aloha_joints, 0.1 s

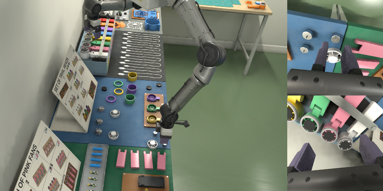R joints -40 6 0 140 0 -100 0, 150 -261 247, 0 -7 -100, -7 99 -7, 94. L joints 3 65 -65 79 59 -31 -15, 216 522 53, 0 0 -100, 63 78 0, 30. Torso joints 640. Base. Camera 1015 1210 1182, -52 -57 -64, -78 62 9
[0.059, 1.128, -1.127, 1.382, 1.023, -0.544, -0.263, 0.32, -0.698, 0.105, -0.004, 2.450, 0.004, -1.750, 0.001, 1.00, 0.640, 0.000, 0.000, 0.000]

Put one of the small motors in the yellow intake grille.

[0.059, 1.115, -1.129, 1.363, 1.026, -0.538, -0.271, 0.16, -0.698, 0.106, -0.003, 2.450, 0.005, -1.751, 0.001, 1.00, 0.640, 0.000, 0.000, 0.000]
